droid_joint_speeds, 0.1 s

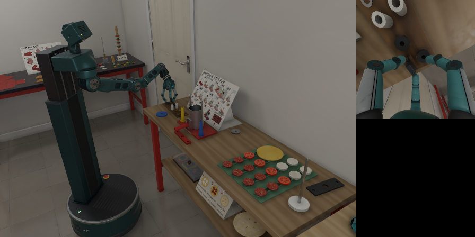R joints -63 64 44 -40 -99 -108, 407 498 46, 0 0 -100, -95 31 1, 51, tips 0 -34 152, 30 17 152, -29 17 152. Torso joints 513. Base. Camera 1052 -1375 906, -27 85 -46, 96 27 -5

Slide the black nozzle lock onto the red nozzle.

[0.00, 0.00, 0.00, 0.00, 0.00, 0.00, 0.69, 0.000, 0.000, 0.000, 0.000, 0.000, 0.000, 0.000, 0.000, 0.000, 0.000, 0.000, 0.000, 0.00]
